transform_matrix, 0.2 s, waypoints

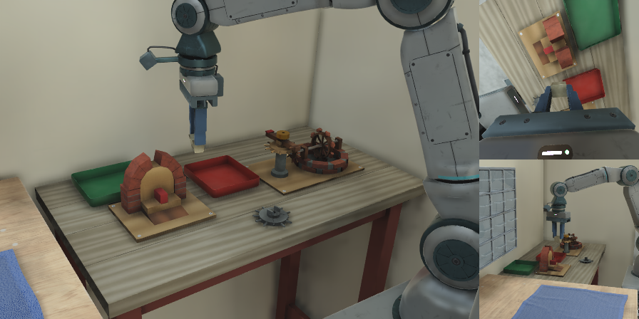R 482 246 150, 0 -1 -100, 97 -25 0, 29. Camera -276 634 497, 76 -49 -42, -52 -85 4
matrix: 0.248 0.969 0.001 0.482 0.969 -0.248 -0.011 0.246 -0.011 0.004 -1.000 0.150; gripper: 0.029

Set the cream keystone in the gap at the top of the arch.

matrix: 0.093 0.996 0.004 0.498 0.996 -0.093 -0.003 0.288 -0.002 0.004 -1.000 0.158; gripper: 0.019
